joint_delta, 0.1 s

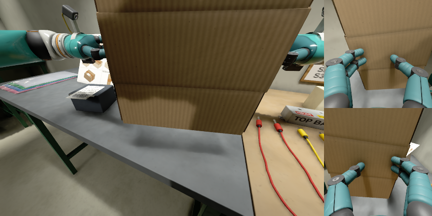R joints 49 56 -37 76 157 -69 -13, 512 -155 226, 1 100 0, 98 -1 19, 60, tips 0 -40 145, 12 38 146, -12 38 146. L joints 48 53 -31 76 150 -69 -7, 518 143 226, 2 -100 -2, -99 -1 -17, 57, tips 0 37 144, 12 -40 146, -12 -35 146. Torso joints 476. Base. Head 7 32. Camera 197 10 250, 84 10 -53, 11 -99 0

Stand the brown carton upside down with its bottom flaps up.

R501496498513497515503505t500497501i500506501m500501500 L503494494516494517506501t500501500i500503501m500498501 B500497504
